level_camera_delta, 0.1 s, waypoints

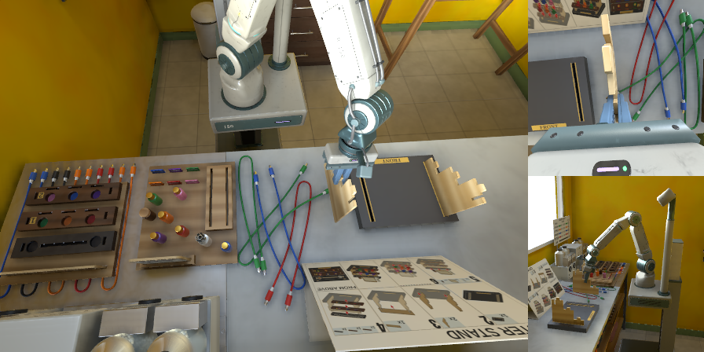R 207 583 243, 1 97 -23, -100 0 -6, 6. Base. Camera 740, 1 92 40, 100 -1 0

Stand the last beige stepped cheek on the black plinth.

R536501498502500500494
